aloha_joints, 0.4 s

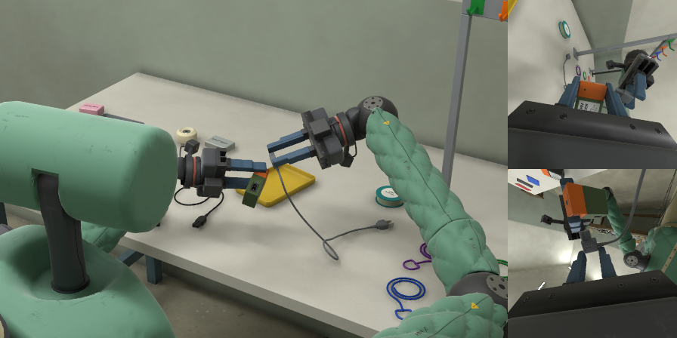R joints 79 3 -70 68 -36 88 75, 722 288 235, -78 55 -28, -39 -80 -46, 24. L joints 11 38 8 124 -106 51 47, 733 347 160, 77 -62 -13, -16 -40 90, 45. Torso joints 506. Camera -350 -678 995, 63 61 -48, 69 -72 0
[0.185, 0.663, 0.138, 2.167, -1.853, 0.898, 0.818, 0.41, 1.374, 0.060, -1.225, 1.188, -0.622, 1.542, 1.308, 0.22, 0.506]

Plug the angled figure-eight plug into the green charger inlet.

[0.178, 0.510, 0.162, 2.166, -1.965, 0.801, 0.980, 0.32, 1.308, 0.128, -1.200, 1.315, -0.537, 1.310, 1.517, 0.00, 0.508]
